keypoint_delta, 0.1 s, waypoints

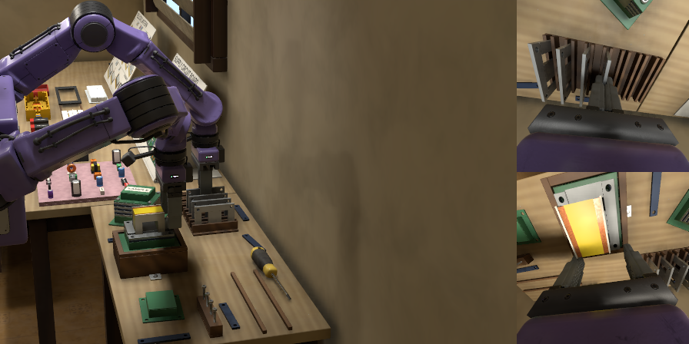R -178 717 1657, 0 100 0, -28 0 96, 72. L -119 758 1900, 0 100 0, -28 0 96, 5. Base. Camera 1591, 1 35 94, 100 -2 0

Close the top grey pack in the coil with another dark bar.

R557473509466501523532501477 L496454498502500493499500503 B500500500
